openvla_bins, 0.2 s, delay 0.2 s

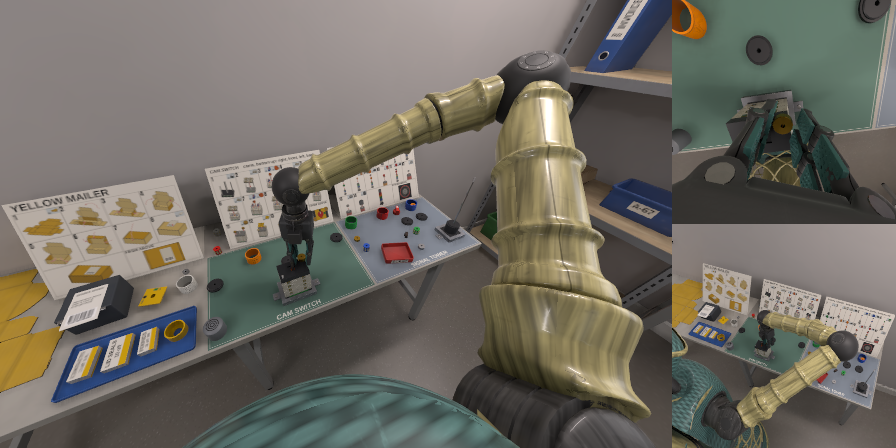R -101 90 658, 0 76 66, 100 2 -2, 30. Base. Camera 637, 0 -75 -66

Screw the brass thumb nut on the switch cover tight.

128 128 128 128 128 128 34 128 128 128
